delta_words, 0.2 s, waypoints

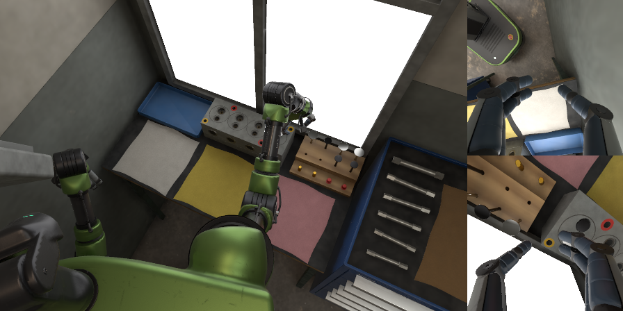R 137 1096 635, -1 100 1, -98 -1 -19, 42, tips 0 -30 145, 12 29 147, -12 29 146. L -561 1084 463, 0 100 0, -69 0 72, 40, tips 0 29 146, 12 -28 147, -12 -28 147. Base. Camera 1247, -6 90 44, 100 7 0

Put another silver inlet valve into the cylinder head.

R right 45 down 2 near 4 tipnear 1 cw 8 tipright 1t500500500i500500500m500501500 L right 0 close 1t500500500i500500500m500500500 B500500500
